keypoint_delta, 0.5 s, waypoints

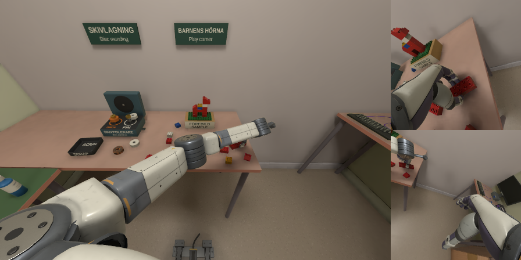R 488 231 86, 0 100 0, 40 0 92, 96, tips 15 -12 123, 21 106 124, 4 106 125, -13 107 122, -28 104 102. L 246 535 536, 0 100 0, 37 0 -93, 30, tips 15 -24 124, 24 -69 125, 6 -68 125, -10 -40 67, -21 -40 59. Base. Head 23 39. Camera 555, 0 63 78, 100 0 0

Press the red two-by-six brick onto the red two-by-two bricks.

R500500500 L500500500493500517507500482t504460484i497519494m499520492r500500497l500500498 B500500500
